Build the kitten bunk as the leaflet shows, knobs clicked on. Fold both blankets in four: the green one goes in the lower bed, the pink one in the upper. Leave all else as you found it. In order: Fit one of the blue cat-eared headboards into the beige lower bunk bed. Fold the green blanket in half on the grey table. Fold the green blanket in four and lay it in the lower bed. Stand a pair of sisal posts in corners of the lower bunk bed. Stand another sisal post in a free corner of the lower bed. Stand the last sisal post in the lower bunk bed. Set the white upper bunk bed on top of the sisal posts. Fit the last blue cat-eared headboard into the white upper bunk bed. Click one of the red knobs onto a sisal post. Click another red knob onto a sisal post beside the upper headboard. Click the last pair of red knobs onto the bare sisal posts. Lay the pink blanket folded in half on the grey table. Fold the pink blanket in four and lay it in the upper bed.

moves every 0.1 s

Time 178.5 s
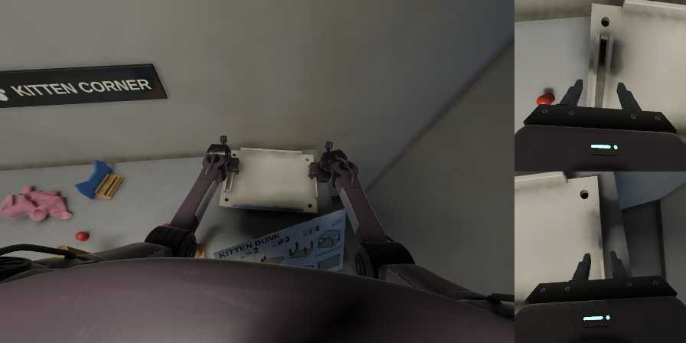C558 R565699364502597525600500491034e563615264 L469699373502597526600500491065e452616273

R501515502501500500497 L500515502500500500492
R501515502 L500515502
R500513503 L500515502
R499510502 L500511502
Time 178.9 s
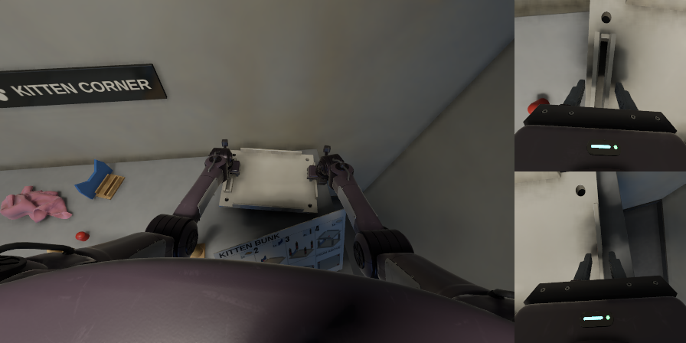C558 R566706366502597526600500491031e563612270 L469706374502597526600500491057e453613279

R499507501 L500506501
L500502499
hold
hold
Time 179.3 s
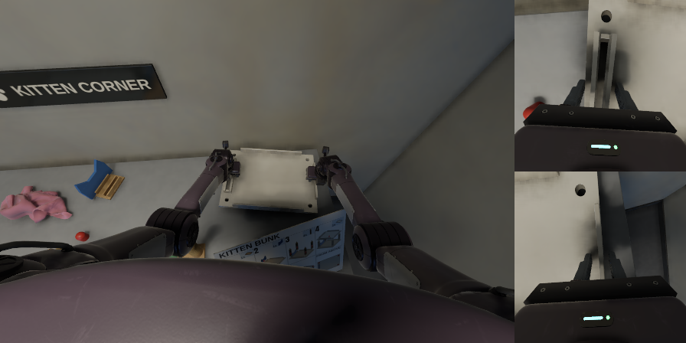C558 R566708366502596526600500491031e562610272 L469708375502597526600500491057e454612281

hold
R500499498500500500469 L500499498500500500460
L500499499500500500460
L499499499500500500460
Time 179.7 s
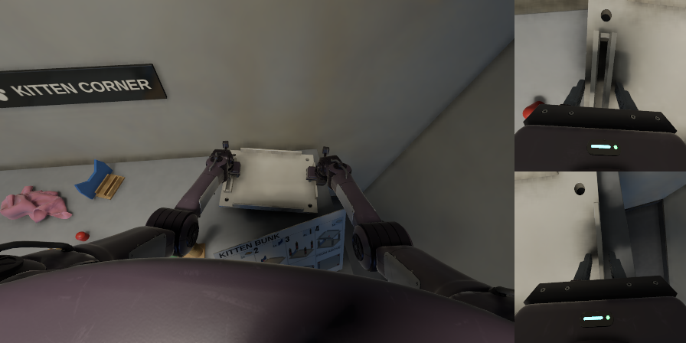C558 R566708366502597526600500491031e563610272 L470709375502597526600500491057e454612282

hold
L499498498500500500460
R500498498 L500498498500500500460
hold
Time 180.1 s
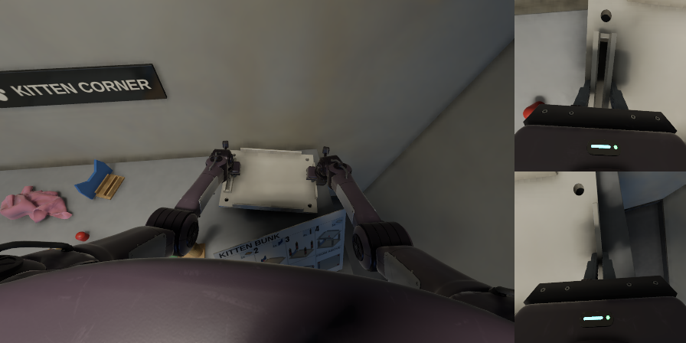C558 R566708366502597526600500491007e563610272 L469708375502597526600500491034e454612281

hold
hold
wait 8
Le493497506
Le487497507
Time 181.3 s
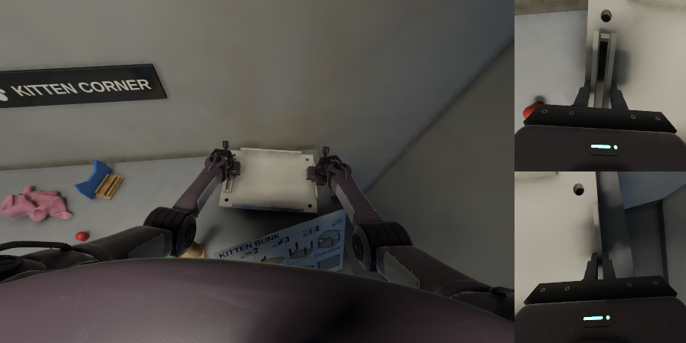C558 R566708366502597526600500491007e562610272 L469709375502597526600500491034e452612282

Le488497508
Le489496509
hold
R499498499e506493509
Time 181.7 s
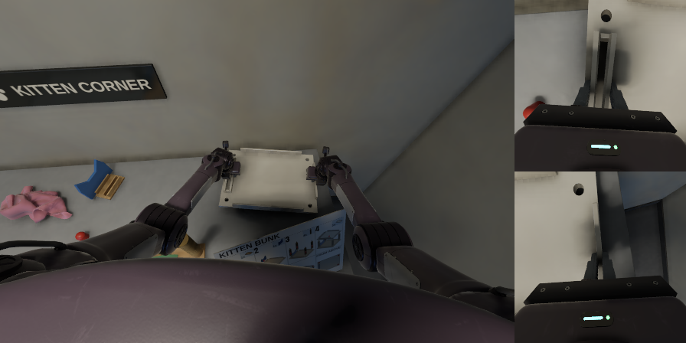C558 R566708366503597526600500491007e563610272 L469708375502597526600500491034e447612283

Re510491511
Re508491510
L501497499
R499497498e503495506 L501496499
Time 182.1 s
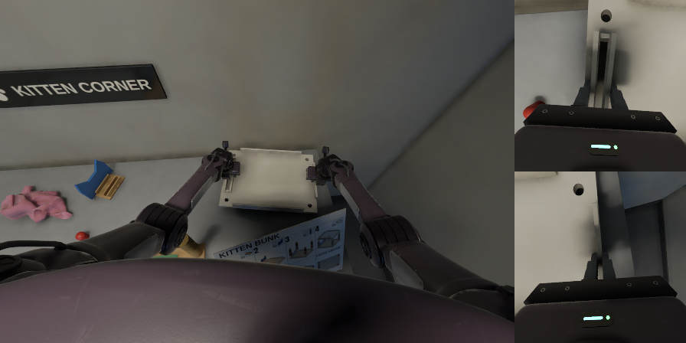C558 R566709366502597526600500491007e566609274 L469709374502597526600500491034e447612283

R499495498500500500500e503497504 L500494498
R499492498 L500491498e496499502
R500488498 L501488498e495500501
R499486497 L501486498
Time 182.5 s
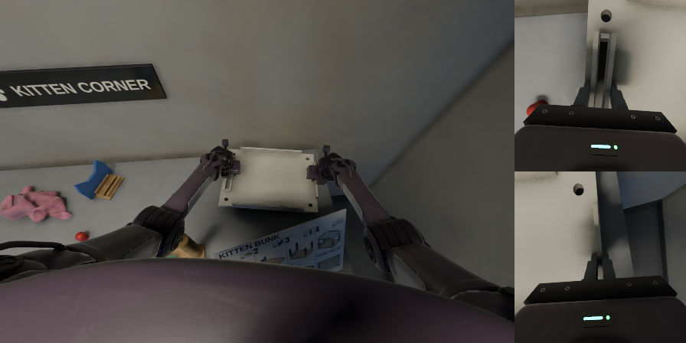C558 R566706365502597526600500491007e568609272 L469706374502597525600500491034e445612281

R499484497 L500483497
R499482497 L500480497
R500481498 L501480498
R500480497 L501479498
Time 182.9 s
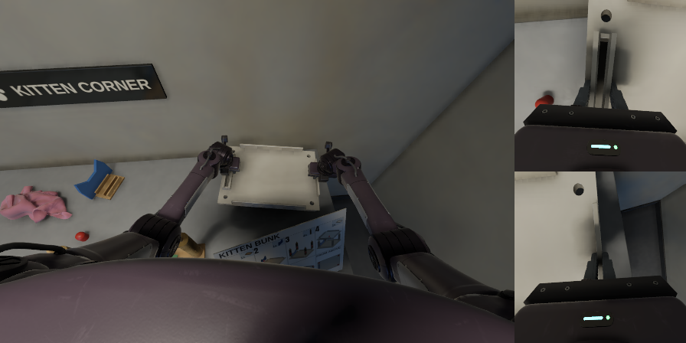C558 R566699365502597526600500491007e570611268 L469699374502597525600501491034e443615278

R500478497 L500477497
R499477496 L500476496
R499476495 L500475496
R499476495 L499475495
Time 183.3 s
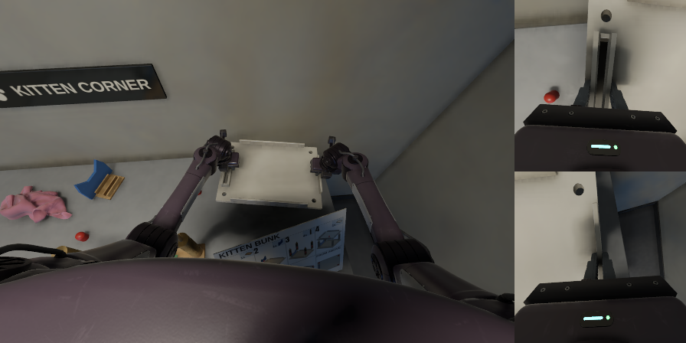C558 R566690364502597526600500491007e572614263 L469689372502597525600501491034e442617274

R499475495 L500475495
R499475495 L500475495
R499474495 L499475495
R499474495 L499475495
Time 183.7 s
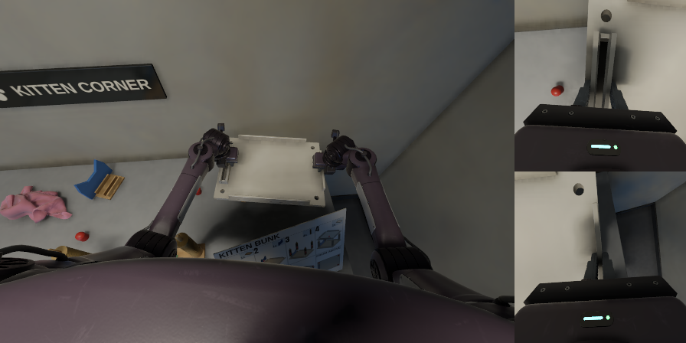C558 R565679362502597526600500491007e571615260 L469679371502597525600500491034e441618270

R499474495 L500474495
R500475495 L500475495
R500475495 L500475495
R499475496 L500475496
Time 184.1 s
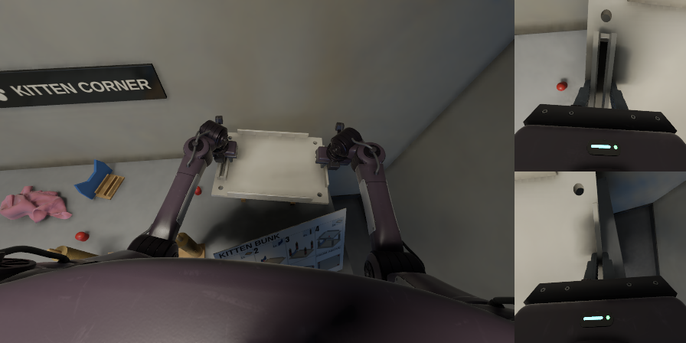C558 R565669361502597526600500491007e568617259 L469669369502597525600500491034e443619268

R499475496 L499474497
R499475496 L499475497
R500475496 L500474496
R500475497 L500474496
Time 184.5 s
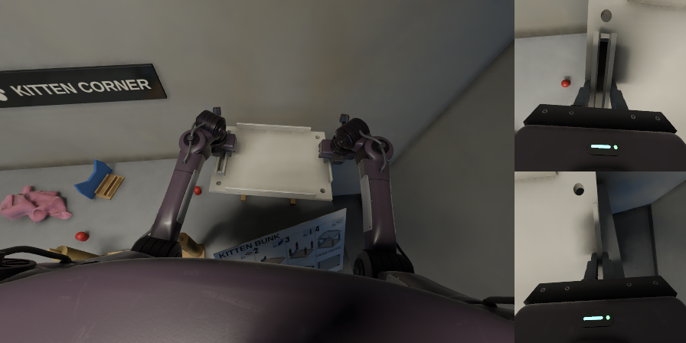C558 R565659360502597526600500491007e563617259 L469658368502597525600500491034e445619267

R500475497 L500475497
R500475497 L500475497
R499475497 L499475497
R499477497 L499476497
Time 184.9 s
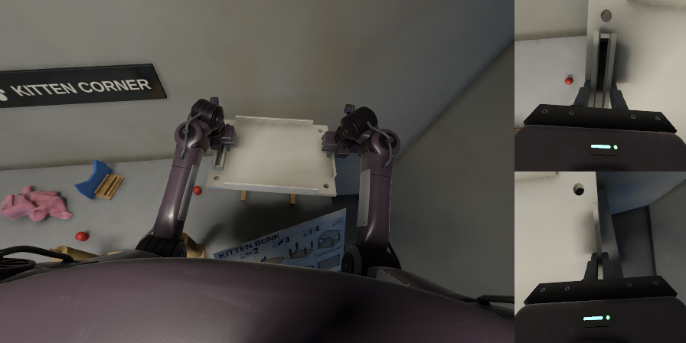C558 R565648359502597526600500491007e556617261 L469648368502597525600500491034e447619268

R500479496 L500479497
R500481496 L500481497
R500483497 L500482497
R500485498 L500485497
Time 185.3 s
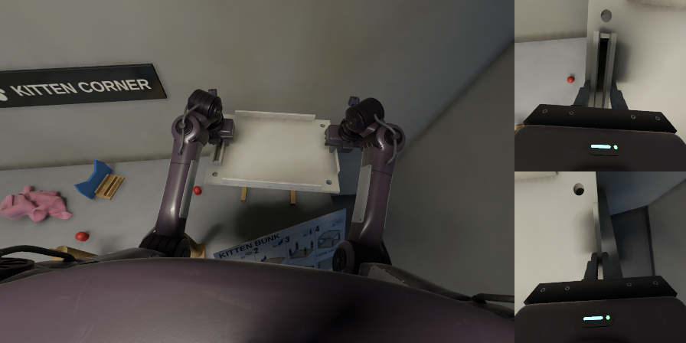C558 R565641358502597526600500491007e552616263 L469641367502597525600500491034e449618269

R499488498 L499488497
R500497498 L500497498500500500500
hold
R500500498
